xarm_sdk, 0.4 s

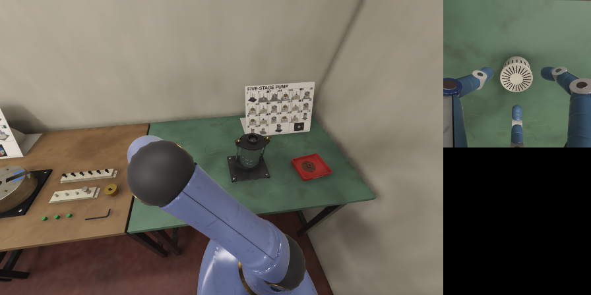R 394 298 936, 0 -1 -100, 49 87 -1, 80, tips 0 -48 146, 41 24 147, -42 24 147. Base. Head -9 49. Camera 17 140 1617, 65 -10 -75, -15 -99 0
arm.set_servo_cartesian([394.0, 297.8, 936.4, -179.5, 0.0, 150.6])
arm.set_gripper_position(476)
arm.move_thumb(0.0, -47.7, 146.5)
arm.move_index(41.4, 23.9, 146.9)
arm.move_middle(-41.5, 23.8, 146.9)
base.move(0.0, 0.0, 0.0)
head.move(-8.5, 48.7)

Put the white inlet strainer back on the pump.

arm.set_servo_cartesian([394.7, 299.5, 930.5, -180.0, -0.1, 150.6])
arm.set_gripper_position(479)
arm.move_thumb(0.0, -48.5, 146.5)
arm.move_index(41.0, 24.3, 146.6)
arm.move_middle(-41.3, 23.5, 146.7)
base.move(0.1, 0.0, 0.0)
